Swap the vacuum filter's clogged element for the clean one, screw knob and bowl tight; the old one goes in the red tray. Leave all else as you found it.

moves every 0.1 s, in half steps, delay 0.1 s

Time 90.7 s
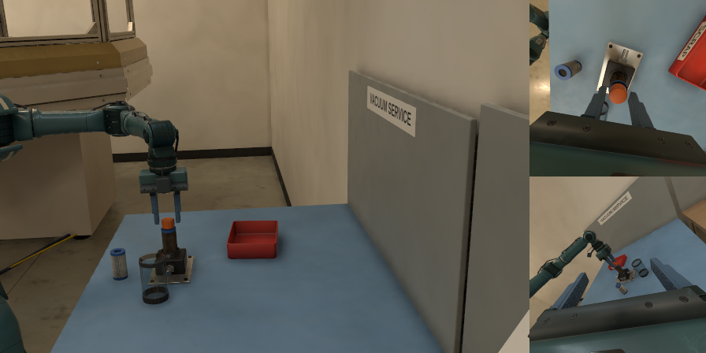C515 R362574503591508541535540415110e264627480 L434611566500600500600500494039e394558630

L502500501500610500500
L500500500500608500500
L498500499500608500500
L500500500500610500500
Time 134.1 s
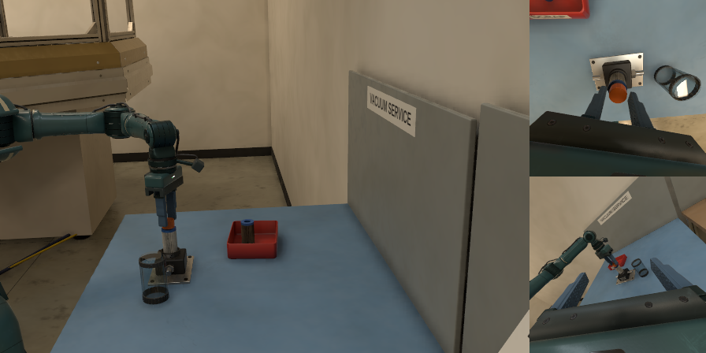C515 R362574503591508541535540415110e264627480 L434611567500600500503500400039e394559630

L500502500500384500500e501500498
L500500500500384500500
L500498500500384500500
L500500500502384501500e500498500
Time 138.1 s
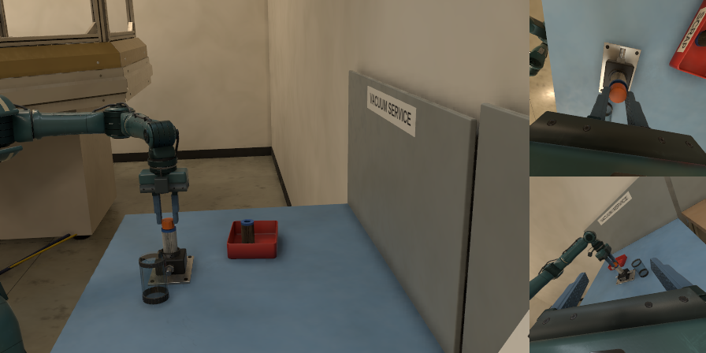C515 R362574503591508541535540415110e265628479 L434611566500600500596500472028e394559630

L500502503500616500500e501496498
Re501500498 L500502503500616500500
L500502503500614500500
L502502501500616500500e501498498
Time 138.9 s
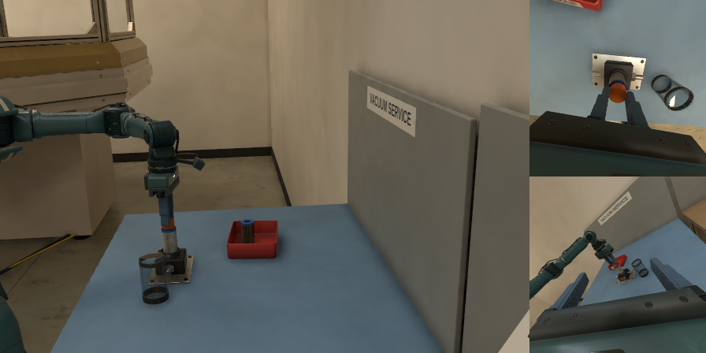C515 R362574503591508541535540415110e265628479 L434611567500600500472500404028e394559630

L502502501500608500500
L502502501499570502500
hold
hold
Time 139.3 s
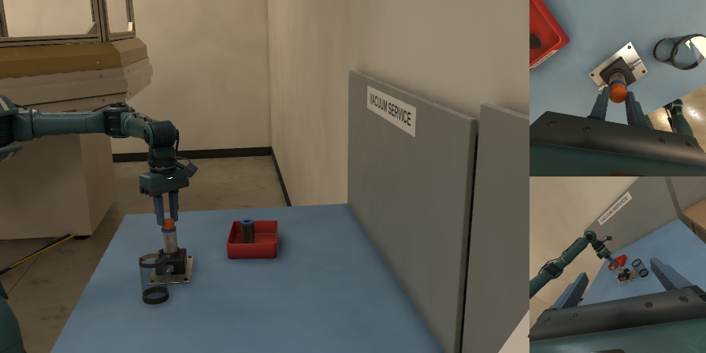C515 R362574503591508541535540415110e264627479 L434611567500600501428500431028e394559630

hold
L500502500498500499511
L500502500498492499500
L500502500499452502500
L501498498499410502500e502496497
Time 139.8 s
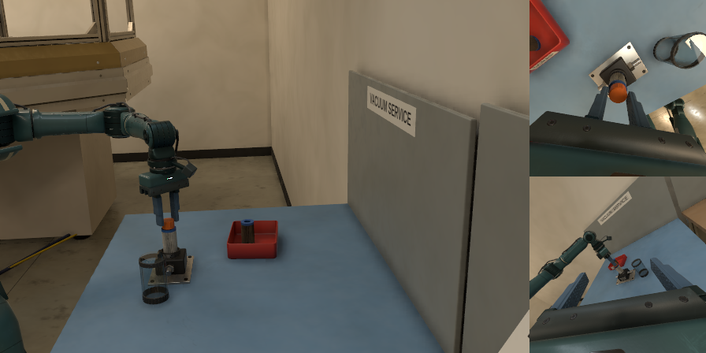C515 R362574503591508541535540415110e264627479 L434612567500600500431500427039e394559630

L501498498500388500500
L500498500500386500500
L500500500502384501500
L500500500502384501500e500496500
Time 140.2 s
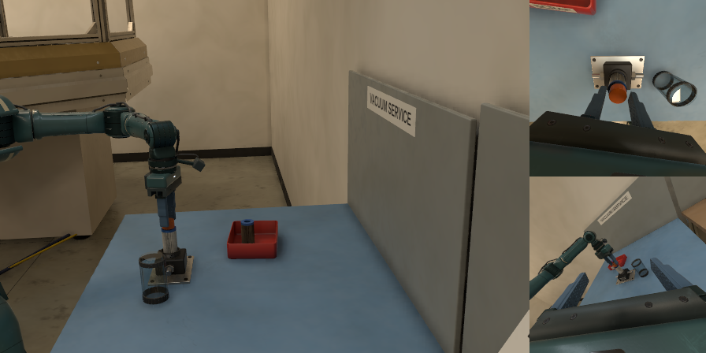C515 R362574503591508541535540415110e265628479 L434612567500600500503500400039e394559630

L500500500500384500500
L500500500500384500500
L500500500502384501500
L500500500502384501500
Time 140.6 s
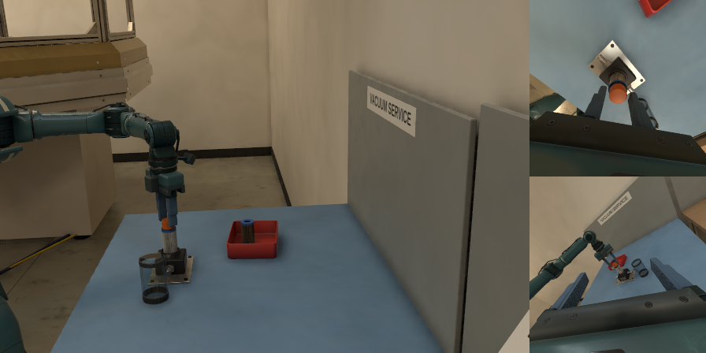C515 R362574503591508541535540415110e265628479 L434612567500600500576500435039e394559630

L500500500500384500500e501498498
L500500500500384500500
L500500500502384501500
L500502500502384501500
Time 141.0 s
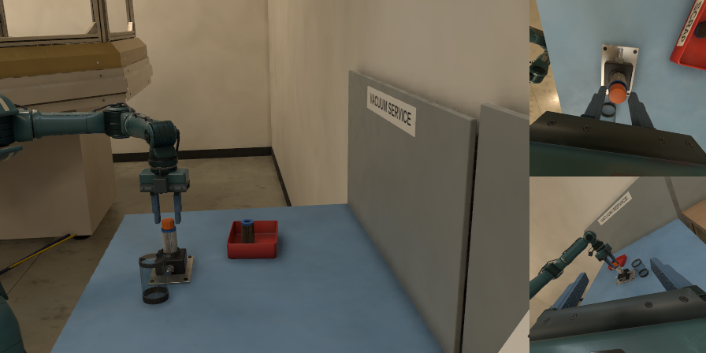C515 R362574503591508541535540415110e264627479 L434611567500600500599500514039e394560630

L500500500500384500500e501500498
Re506504499 L498500499500384500500
L500500500500384500500e501498498
Re504504498 L500500500502384501500
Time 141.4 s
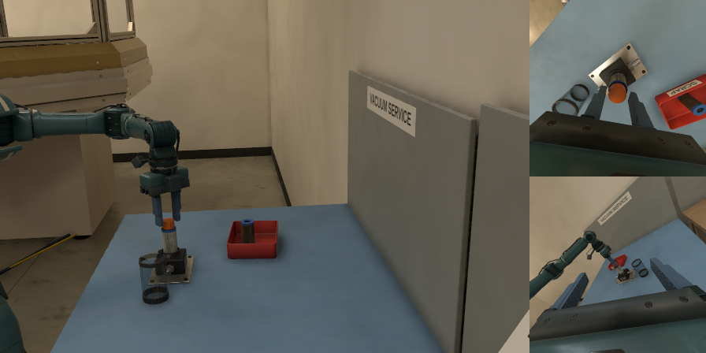C515 R362574503591508541535540415110e265628480 L434612567500600500556500583039e394560630

L500498500500384500500e501496498
Re504504498 L500502500500384500500
L500500500500384500500e501498498
L499502502502384501500
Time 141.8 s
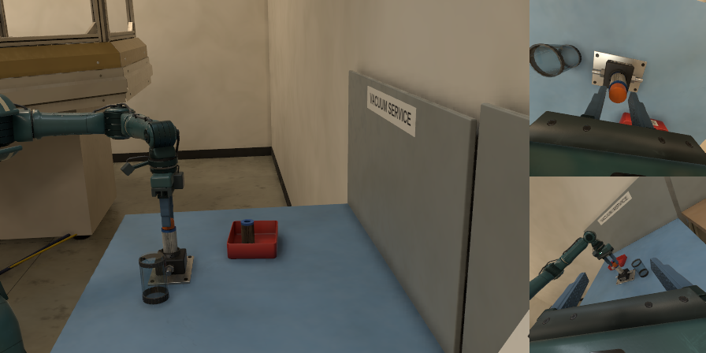C515 R362574503591508541535540415110e265628479 L434612567500600500476500597039e394560630

L500498500500384500500
L500500500500384500500e501502498
L500500500500384500500
L500500500500392500480
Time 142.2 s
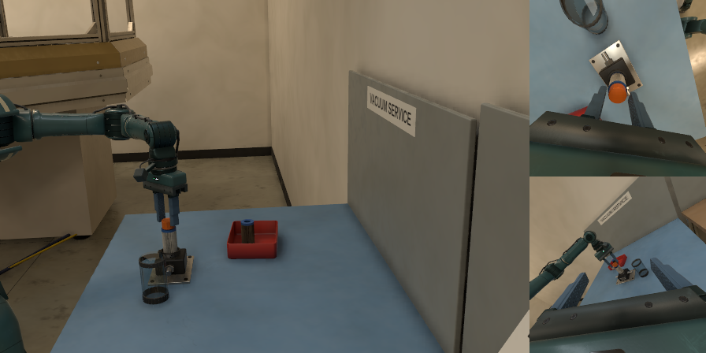C515 R362574503591508541535540415110e264628480 L434611567500600500408500538039e394560630

L500500500502430501500
L500500500500480500500
L500500500500542500500e500494500
Re504504498 L500500500500590500500
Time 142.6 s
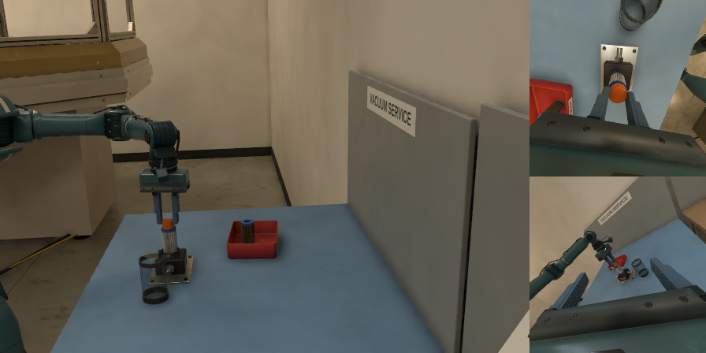C515 R362574503591508541535540415110e264627480 L434612567500600500401500513028e394561630

L500500500498612499500e500492503
L500500500498616499500
L500500500498616499500
L500500500498616499500
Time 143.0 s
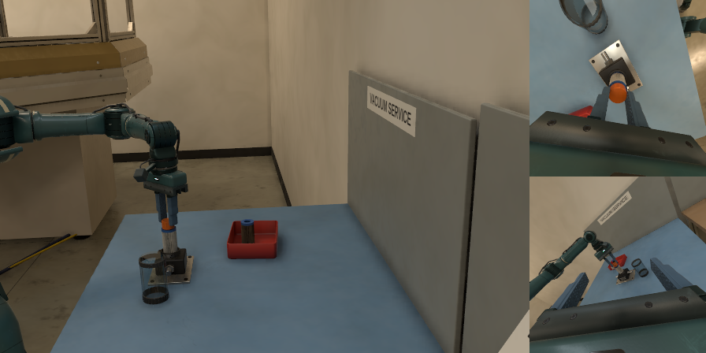C515 R362574503591509541535540415110e266628479 L434612567500600500439500579028e394560630

L500500500498616499500
L500500500497618500500e500498500
L499500502497616500500
L499500502497616500500
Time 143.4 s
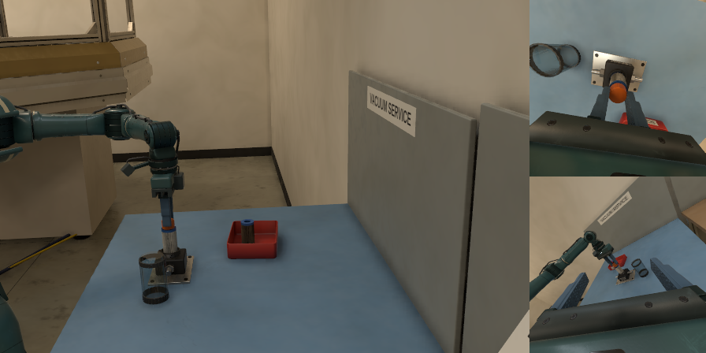C515 R362574503591508541535540415110e264627479 L434612566500600500518500598028e394560630

L499500502499616502500e499494504
Re504504498 L499500502499616502500
L499500502499616502500
L499500502499616502500
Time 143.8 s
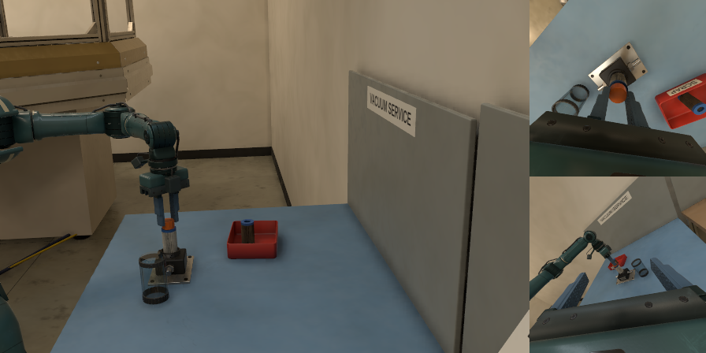C515 R362574502591508541535540415110e265628479 L434612566500600500585500552028e394558630

L499500502499616502500
L499500502499616502500
L500500503499616502500
L500500503500616500500
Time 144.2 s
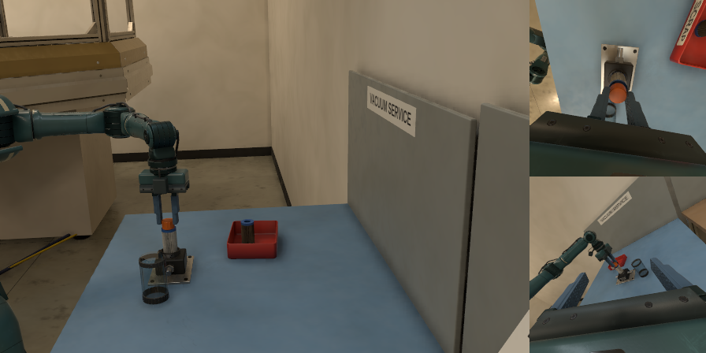C515 R362574503591508541535540415110e265628479 L434612566500600500592500461028e394559630

L500500503500616500500
L500500503500616500500e501496498
L502500501500616500500
L502500501500616500500
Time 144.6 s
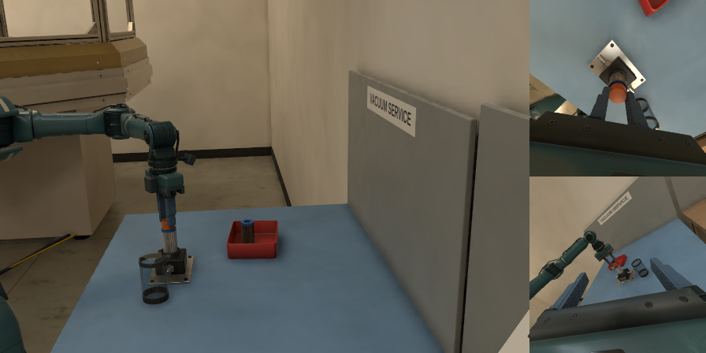C515 R362574503591508541535540415110e264628479 L434612566500600500543500410028e394559630

L502500501500616500500
L502500501500616500500e500496500
L502500501498616499500
L502500501498608499500
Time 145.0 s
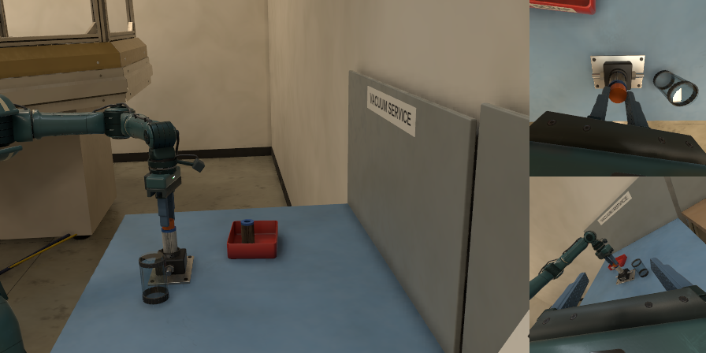C515 R362574503591508541535540415110e264627480 L434612567500600500452500412028e394559630

L502500501499570502500
L500500500499528502500
hold
hold
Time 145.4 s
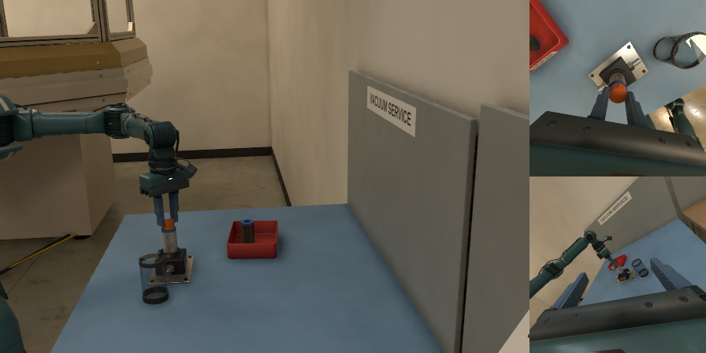C515 R362574503591508541535540415110e264627480 L434612567500600500427500431028e394559630

L500500500500498500511
L500500500500492500500
L500500500499454502500e499494504
Re507504497 L500500500499412502500
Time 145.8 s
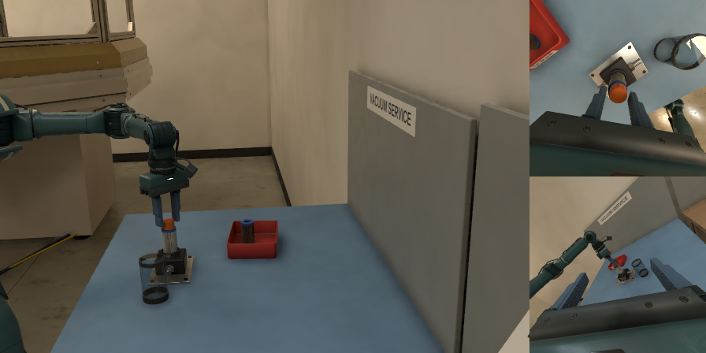C515 R362574503591508541535540415110e265628479 L434612567500600500437500422039e394559630

L503500500500388500500
L500500500501384498500
L498502499500386500500
L500500500500386500500
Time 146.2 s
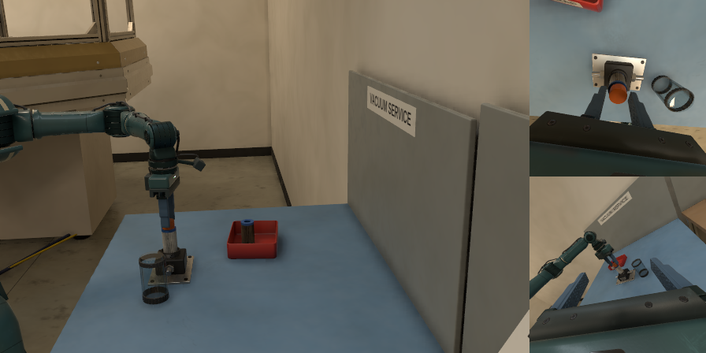C515 R362574503591508541535540415110e265628479 L434612566500600499523499403039e394559630

L500500500502386501500
L500500500502384501500
L500500500500384500500e501500498
L500500500500386500500
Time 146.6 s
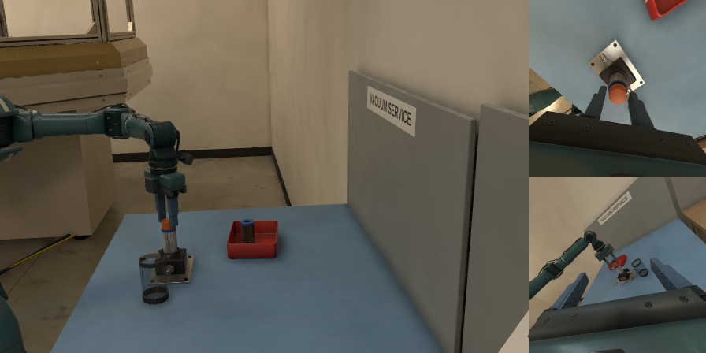C515 R362574503591508541535540415110e265628479 L434612567500600500588500452039e394559630

L500500500500386500500
L500500500502386501500e500498500
L500500500502384501500
L500500500500384500500
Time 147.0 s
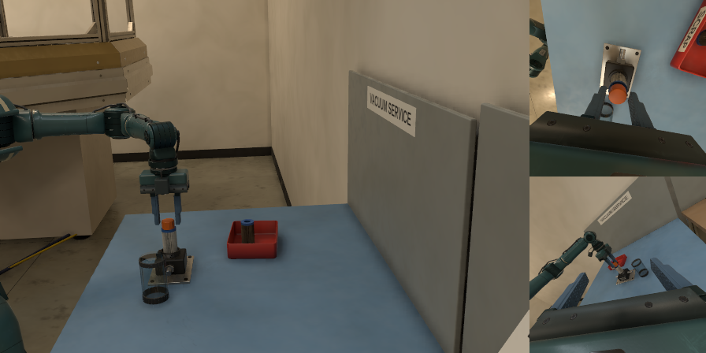C515 R362574503591508541535540415110e265628479 L434612567500600500595500532039e394559630

L500500500500386500500
L500500500500386500500e501500498
L500500500502384501500
L500500500502386501500
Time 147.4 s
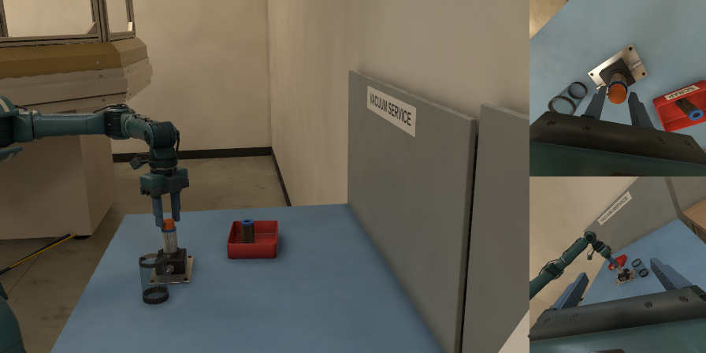C515 R362574503591508541535540415110e265628479 L434612567500600500541500591039e394560630

L500500500500386500500e501500498
L500500500500384500500
L500500500500384500500
L500500500500386500500e501500498
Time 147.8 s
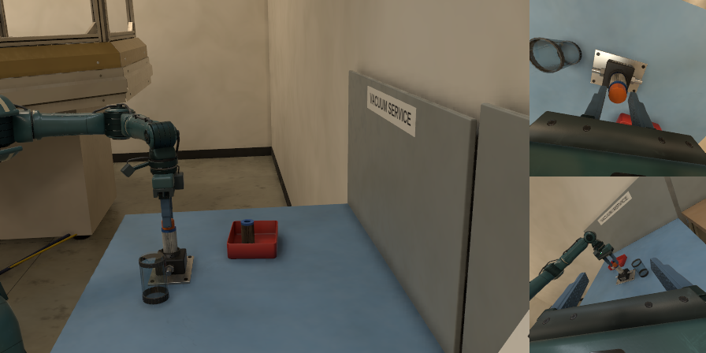C515 R362574503591508541535540415110e265628479 L434612567500600500470500595039e394560630

L500500500500386500500
L500500500502384501500
L499500502502386501500e501498498
L500500500500392500480
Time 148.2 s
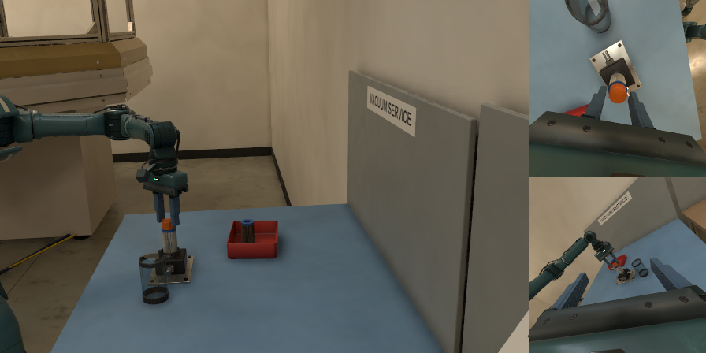C515 R362574503591508541535540415110e265628479 L434612567499600500409499542039e394560630

L500500500500432500500
L500500500500480500500
L500500500500540500500
L500500500500588500500
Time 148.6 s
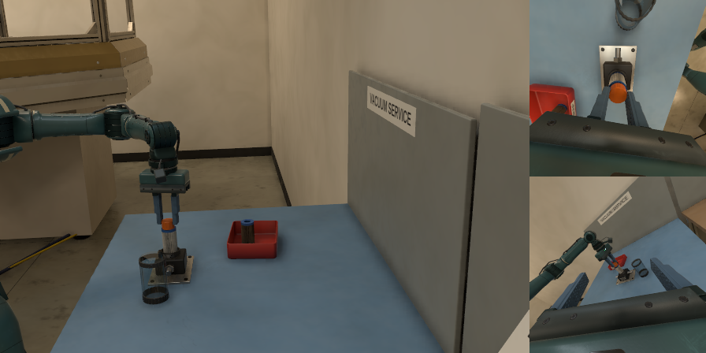C515 R362574503591508541535540415110e265628479 L434612567500600500403500525028e394560630

L500500500498610499500
L500500500498614499500e499494504
Re500500500 L500500500498614499500
L500500500498614499500
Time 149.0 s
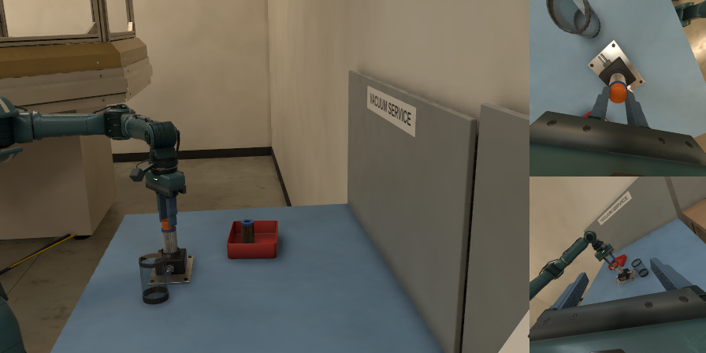C515 R362574503591508541535540415110e266628479 L434612567500600500460500592028e394559630

L500500500498614499500
L500500500498616499500
L499500502497614500500
L499500502497614500500
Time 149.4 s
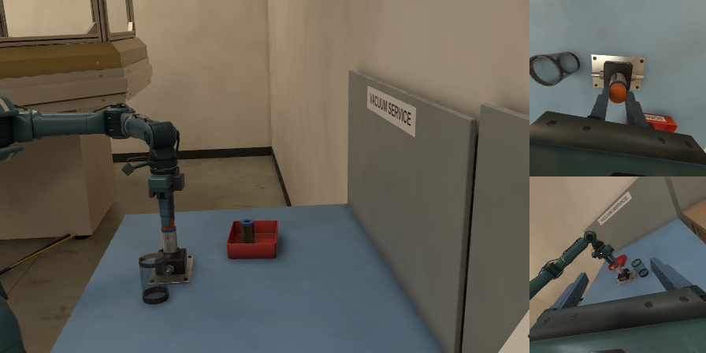C515 R362574503591508541535540415110e265628479 L434612566500600500540500592028e394560630

L499500502499614502500
L499500502499614502500e501498498
L499500502499614502500
L499500502499616502500
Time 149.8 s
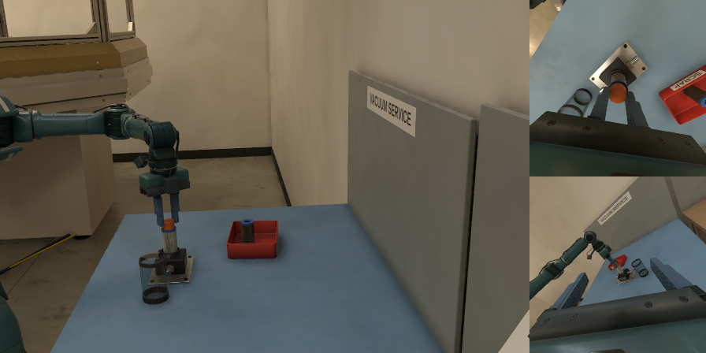C515 R362574503591508541535540415110e265628479 L434612566500600500595500532028e394560630

L499500502499614502500e500498500
L499502502499614502500
L500502503499614502500
L500502503500616500500e501498498
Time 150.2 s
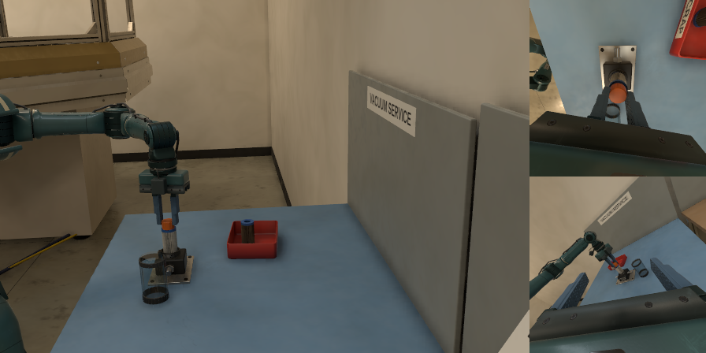C515 R362574503591508541535540415110e264627480 L434612566500600500588500453028e394560630

Re507504497 L500502503500614500500
L500502503500614500500e500494503
Re507504497 L502502501500614500500
L502502501500612500500
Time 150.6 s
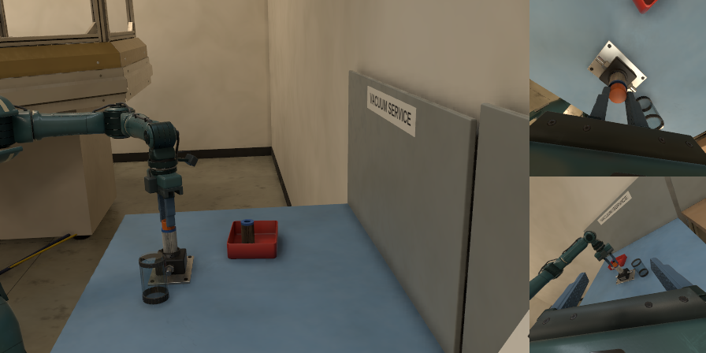C515 R362574503591508541535540415110e266629479 L434612566500600500536500407028e394558630

L502502501500598500500
L502502501500580500500
L500502500500548500500
hold
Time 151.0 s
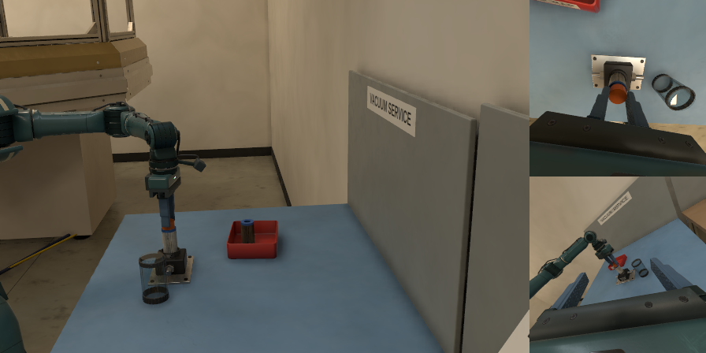C515 R362574503591508541535540415110e265628479 L434612566500600500483500402029e394558630

L499500502500506500500
hold
L499500502500504500510
L499500502500502500508
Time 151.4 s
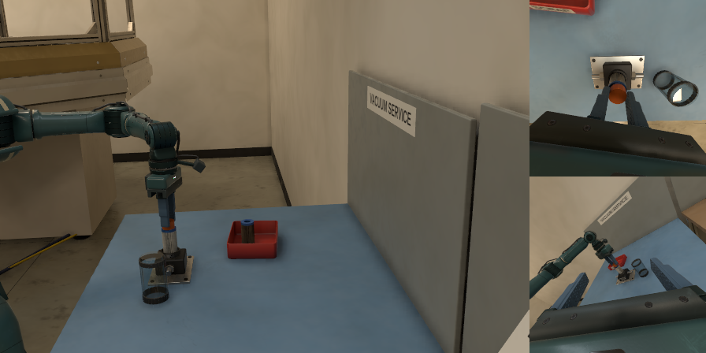C515 R362574503591508541535540415110e265628479 L434612567500600500480500402034e394558630

L500500500
hold
L501498498500498500513
L500488500500484500500
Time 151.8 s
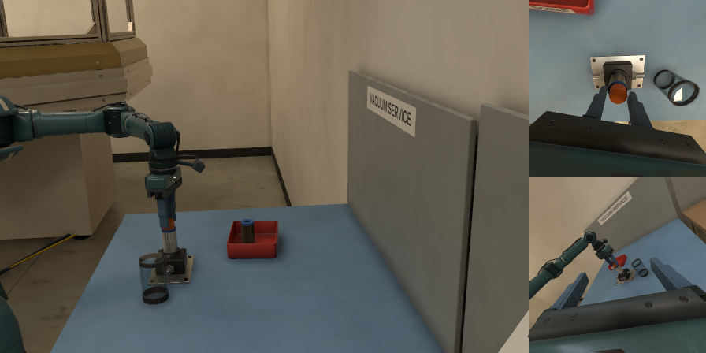C515 R362574503591508541535540415110e265628479 L434612567500600500481500402037e394558630

L500474497500466500500
L499460492500446500500
L497456483500434500531
L499466474500434500500
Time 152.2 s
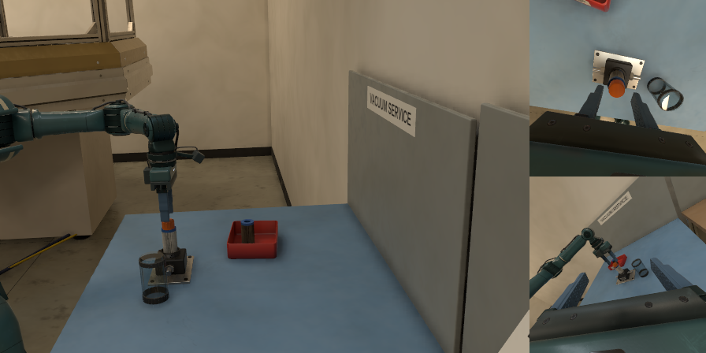C515 R362574503591508541535540415110e265628479 L434605565500600500516500401058e394556629

L497478466500438500500
L498488462502430501500
L496492460502420501500
L497496453500416500500e510494463
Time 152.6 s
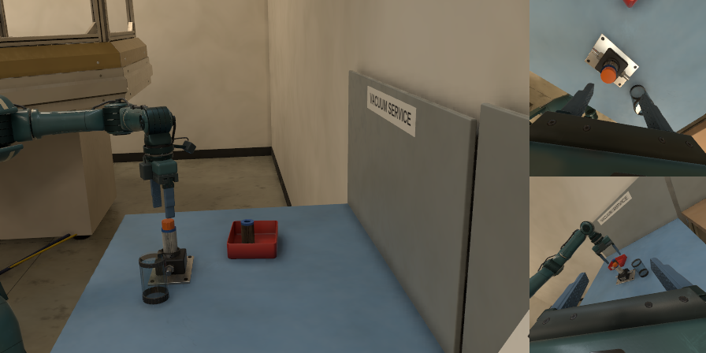C515 R362574503591508541535540415110e265628479 L433602556500600500568500427081e396556622

L496498448500414500500e506490457
L495500445500414500500
L495502445500414500500
L496504450500414500500
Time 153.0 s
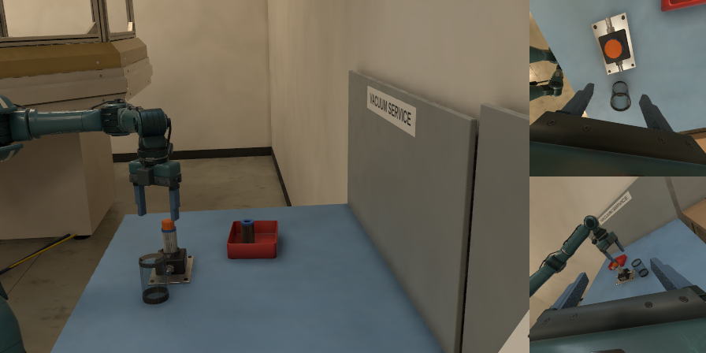C515 R362574503591508541535540415110e265628480 L433601546500600500596500472081e398555613

L496504458502412501500
L497506463502416501500
L497508466500424500500e503500472
L497518463501452498500
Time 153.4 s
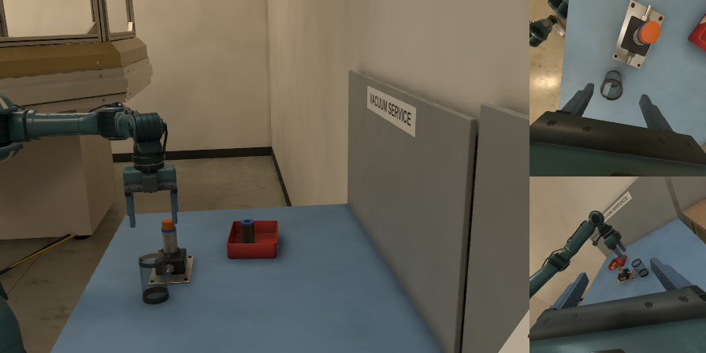C515 R362574503591508541535540415110e265628479 L432603538499600500595501531081e398556605

L496524460
L497530466500498500500
L498528482
L499518494
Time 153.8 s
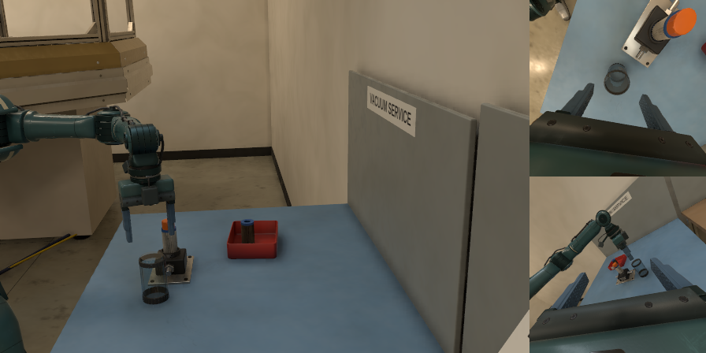C515 R362574503591508541535540415110e265628479 L431608532500600500592500539081e398558599

hold
hold
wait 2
L500514500500500500489
L500528500
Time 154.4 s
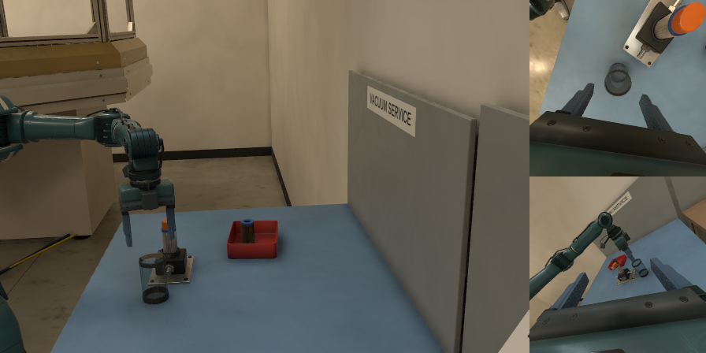C515 R362574503591508541535540415110e265628479 L431609531500600500592500538080e398558599

L500544500
L500552500
L500556500
L500552500
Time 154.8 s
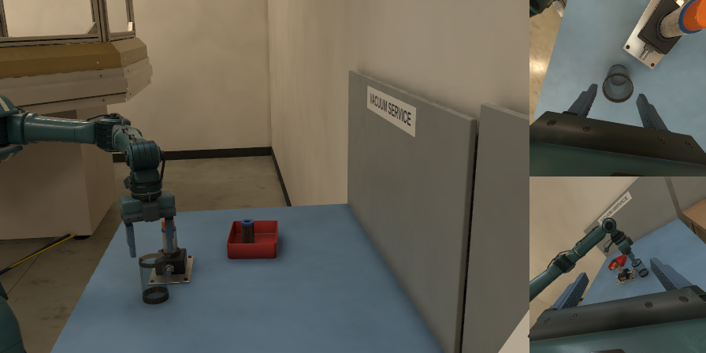C515 R362574503591508541535540415110e265628479 L431620531500600500592500538070e398563598

L500542500
L500528500
L499514502
L500504500
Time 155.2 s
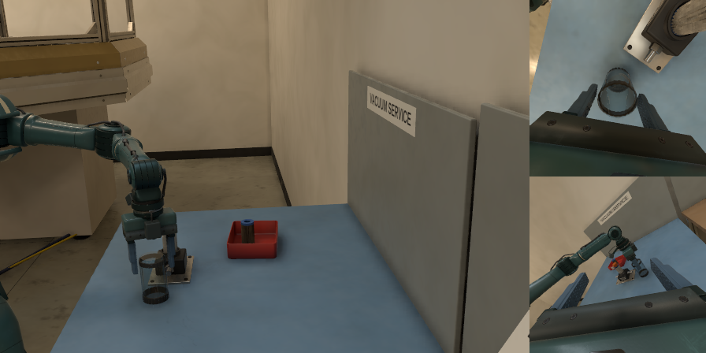C515 R362574503591508541535540415110e265628479 L431626531500600500592500538070e397567598

L500500500
L500500500500500500478
hold
L500500500
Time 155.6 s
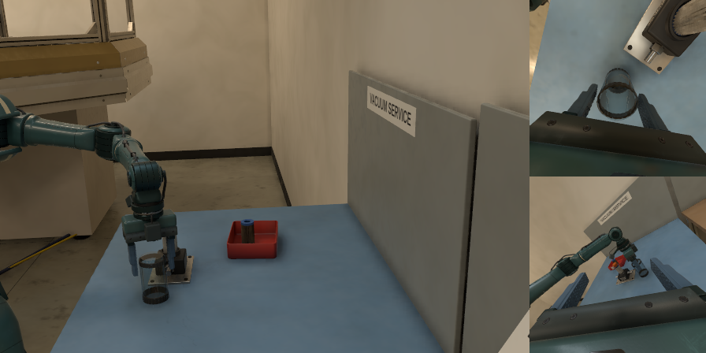C515 R362574503591508541535540415110e265628479 L431627532500600500592500538061e397567598

hold
hold
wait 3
L500484500500486500500e503486500
L500466500500468500500
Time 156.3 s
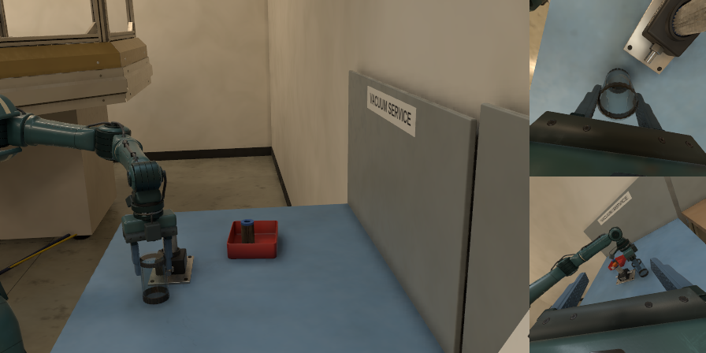C515 R362574503591508541535540415110e265628479 L431626532500600500591500542057e397566598

L502442501498448499500
L500428503500432500500
L501416508500420500500
L501414516502412501500e502458514
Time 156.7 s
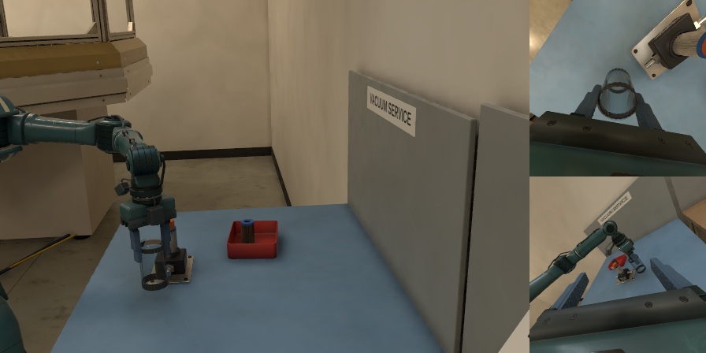C515 R362574503591508541535540415110e265628479 L431614532500600500569500573057e398560600

L501418526502410501500
L503424534500410500500
L504436542500410500500
L504446552500408500500
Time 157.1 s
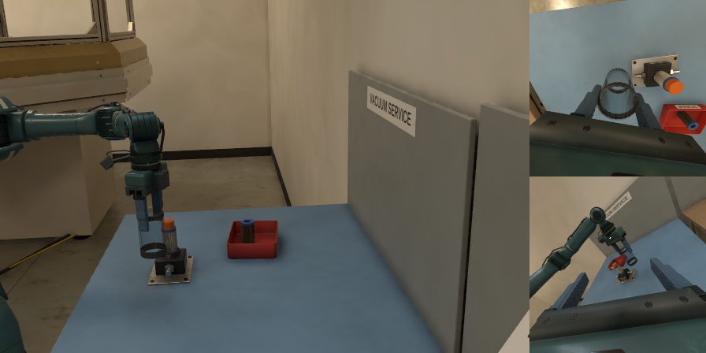C515 R362574503591508541535540415110e265628479 L432597538500600500511500599057e398553605

L506456563502410501500
L506462573502410501500e492484563
L506472578500410500500e492486563
L507480576500410500500e488492565
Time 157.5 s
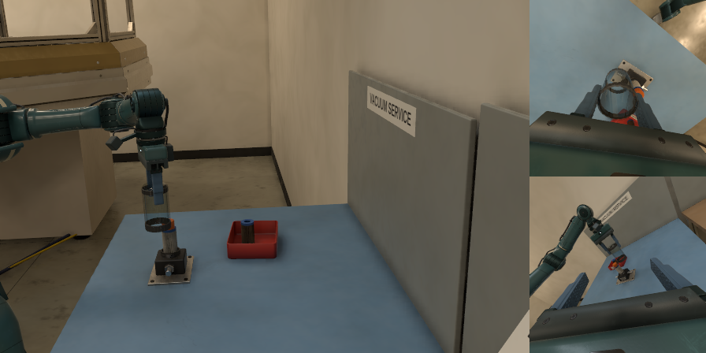C515 R362574503591508541535540415110e265628479 L433588551500600500448500585057e397550618

L507492566500414503500
L505504555502422501500
L502526538502428501500
L501546523500430500500
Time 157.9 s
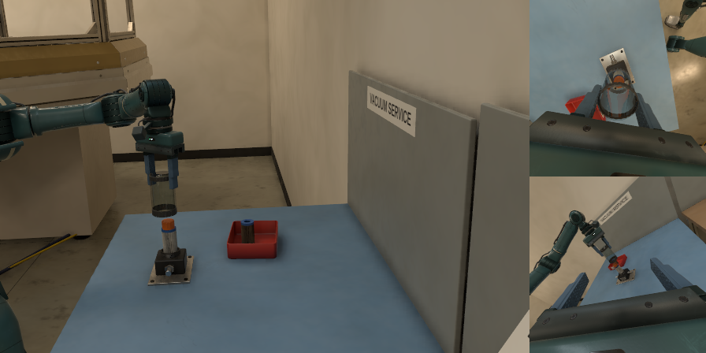C515 R362574503591508541535540415110e264627480 L434589565500600500406500535057e395551627

L500564510500428500500
L500574503501428498500
L500570500501440498500e498520506
Re504504498 L500558500500456500500e499514504
